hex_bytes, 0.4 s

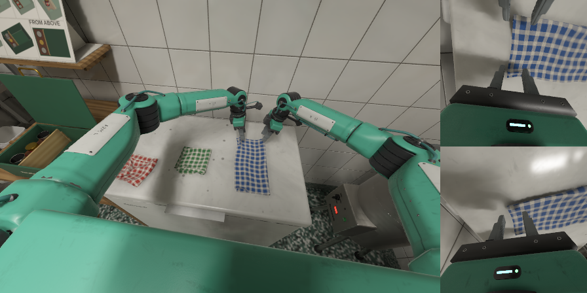R 218 604 542, -27 96 -2, -13 -5 -99, 38. L 113 604 555, 24 97 -10, -18 -5 -98, 38. Base. Head 9 52. Camera 654, 0 79 62, 100 0 0

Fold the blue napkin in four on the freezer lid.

8037EC8BD800800800A777C67DC8A8800800800A87800800800800800
